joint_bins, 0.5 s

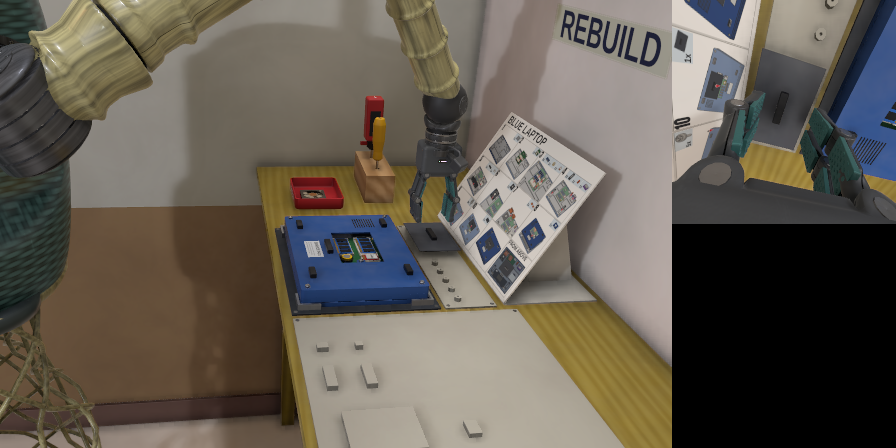R joints 125 12 7 86 -20 -41 -45, 848 -287 73, 0 0 -100, -81 59 0, 56. Torso joints 689. Camera -240 -1053 607, 66 63 -40, 71 -71 5

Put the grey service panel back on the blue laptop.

122 127 128 123 128 128 128 63 128
